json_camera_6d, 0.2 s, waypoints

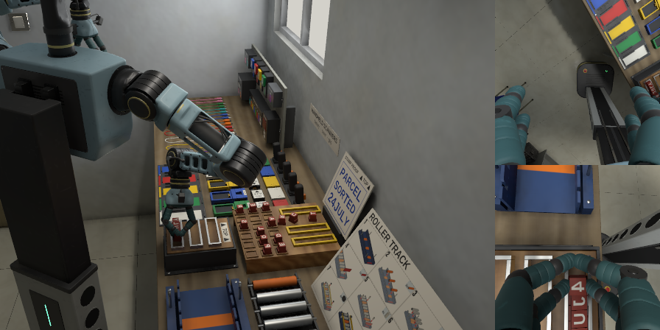R -207 202 1376, -4 100 2, -97 -3 -22, 0, tips 19 -8 125, 19 3 123, -19 15 130, -19 -14 130. L -519 -339 1498, -2 87 49, 91 22 -36, 112, tips 19 66 131, 19 -66 131, -19 -66 131, -19 66 131. Base. Camera 911, 2 -87 -49
{"right": {"position": [-0.207, 0.202, 1.376], "rotation": [0.220, 0.029, -0.975, -0.975, -0.032, -0.221], "gripper": 0.000, "thumb": [0.019, -0.008, 0.125], "index": [0.019, 0.003, 0.123], "middle": [-0.019, 0.015, 0.130], "ring": [-0.019, -0.014, 0.130]}, "left": {"position": [-0.519, -0.339, 1.498], "rotation": [0.420, -0.434, 0.797, 0.907, 0.221, -0.358], "gripper": 0.112, "thumb": [0.019, 0.066, 0.131], "index": [0.019, -0.066, 0.131], "middle": [-0.019, -0.066, 0.131], "ring": [-0.019, 0.066, 0.131]}, "base": [0.000, 0.000, 0.000]}

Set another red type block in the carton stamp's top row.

{"right": {"position": [-0.209, 0.208, 1.378], "rotation": [0.184, 0.032, -0.982, -0.982, 0.038, -0.183], "gripper": 0.000, "thumb": [0.019, 0.009, 0.115], "index": [0.019, -0.020, 0.105], "middle": [-0.019, -0.027, 0.098], "ring": [-0.019, 0.028, 0.098]}, "left": {"position": [-0.520, -0.339, 1.498], "rotation": [0.421, -0.435, 0.796, 0.907, 0.221, -0.359], "gripper": 0.112, "thumb": [0.019, 0.066, 0.131], "index": [0.019, -0.066, 0.131], "middle": [-0.019, -0.066, 0.131], "ring": [-0.019, 0.066, 0.131]}, "base": [0.000, 0.000, 0.000]}
